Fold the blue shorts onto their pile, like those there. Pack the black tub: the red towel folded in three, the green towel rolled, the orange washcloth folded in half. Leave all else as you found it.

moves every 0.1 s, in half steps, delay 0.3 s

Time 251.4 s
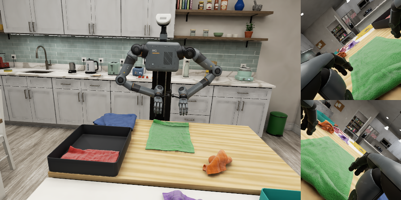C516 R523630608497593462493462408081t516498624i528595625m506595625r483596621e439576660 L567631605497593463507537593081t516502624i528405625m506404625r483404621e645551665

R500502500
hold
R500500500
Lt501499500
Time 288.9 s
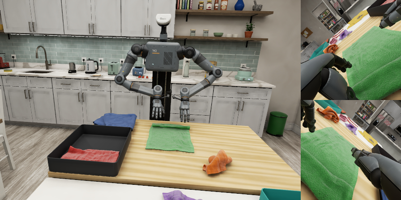C516 R521632589499599486493486401027t556604574i533642597m506652602r478644597e439575653 L566633585499599486508514599096t523511623i529395624m506393624r482392620e643554653

Rt500425543i497471521m500468519r503476519
Rt458411539i497473516m500468515r503472519
Rt441429521i498483509m500477509r502481511
Rt458458505m500485504r502485506
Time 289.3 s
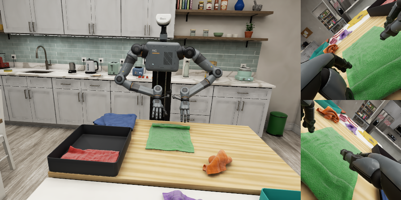C516 R521632589499599486493486401052t578561602i531623614m506634616r479633608e439575653 L566633585499599486508514599096t517513622i529396624m506393625r482393621e643554653

Rt482480497m500492501
Rt491492498
hold
hold
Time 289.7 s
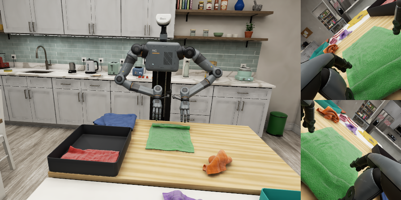C516 R521632589499599486493486401096t524491623i529607623m506608625r482609620e439575653 L566633585499599486508514599096t517513622i529396624m506393625r482393621e643554653

Rt498502500i500499500m500499500r500498500 L498500499t500498501i500499500m500502500r500502501
R499500497t499506502i500496501m500497500r501494500 L499500497t500495502i500502501m500503500r500504501
R500500496502500501500t499504501i500498500r500497500 L500500496t500496501i500501500m500501500r500505500
R500500496t500505501i499494501m500495500r501495500 L500500496t500492502i500504501m500501500r500505500
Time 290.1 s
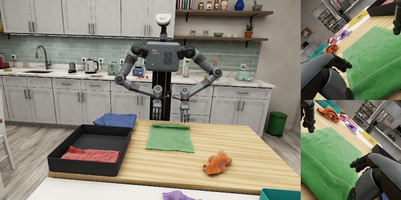C516 R521632589499599486493486401096t517487622i529606624m506607624r482607621e439575653 L566633585499599486508514599096t517512622i529395624m506393625r482394621e643554653

R500502496503500499500t500504500m500495500r500496500e501496491 L499502495503500499500t500496501i500503500m500505500
R499502495i499494500m500495500r501494500 L499502495t500497500i500502499r500505500
R499502495503500499500i500495500m500495500r500495500 L499502495504500500500m500505500
R499504495504502500500t500504500i499495500m500495500r501494500 L499504495t500496500i500502499m500505500r500505500
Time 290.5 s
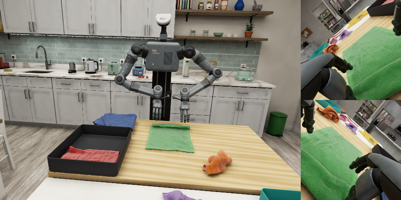C516 R521633588499599487493487401091t517493623i528600625m506602624r483600621e439574652 L566634584499599487508513599090t517505624i528403626m506396625r483399621e642554652

R500504496504500500500t500506499i500496500m500495500 L499504495504500500500t500493500i500502499m500505500r500505500
R500504496504500500500t500494499i499494500m500495500r501494500 L501504494t500494499i500504500m500505500r500505500
R500504493504500500500m500495500 L500504493505500499500t500495499i500504500m500505500r500505500
R500504493505500499500i499494500m500495500r501494500 L500504493505500499500i500505500m500505500r500505500
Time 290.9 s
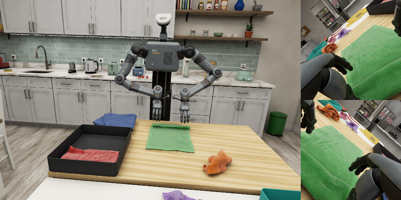C516 R521633587499599490493490401079t517499624i528593625m506595624r483593621e440574651 L566635582499599490508510599080t517500625i528405625m506403625r483405621e642554651

R500504493505500499500m500495500 L500506493505500499500t499495500i500504500m500505500r500505500
R498506492504500500500i499494500m500495500r500495500 L500506493504498500500i500504500m500505500r500505500
R500506493504500500500m500495500r500496500 L500506493504498500500t500496500i500505500m500505500r500505500
R499506495507500500500i499495500m500495500r500495500 L500506493505500499500t500496500i499507500m500507500r500505500
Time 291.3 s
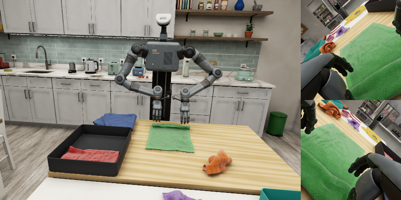C516 R521634586500600494493494400080t517491623i527586625m506589624r484587621e440574650 L566636581500600494508506599069t517495624i527410625m506409624r484412621e641554649

R500506493507500500500i500496500m500495500r500495500 L500506493507500500500t500496500i500505500m500505500r500505500
R500506493507500500500i500495500m500495500r500495500 L498508492507500500500t500494500i500505500m500505500r500505500
R500508493507500500500i500495500m500495500r500495500 L499508490507500500500t500496500i500505500m500505500r500505500
R500510493507500500500i500495500m500495500r500495500 L501508491507500500500t500494500i500505500m500505500r500505500e498496480
